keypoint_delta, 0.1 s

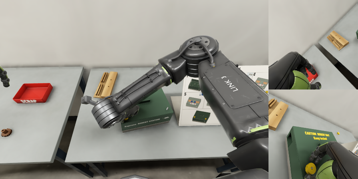R -38 508 286, 0 100 1, 47 -1 88, 32, tips 15 22 124, 24 70 125, 6 69 125, -10 42 58, -22 41 52. L -403 294 260, -1 100 0, -15 0 -99, 11, tips 15 -29 124, 15 -65 126, 6 -44 74, -10 -40 66, -21 -39 59. Base. Camera 628, 0 76 65, 100 0 0

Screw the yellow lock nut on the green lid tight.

R499500500523500489476500510t500499500i500502500m501502501r501497504l501499505 L500500500500500504499500495t500500500i500500500m500500500r500500500l501500499 B500500500
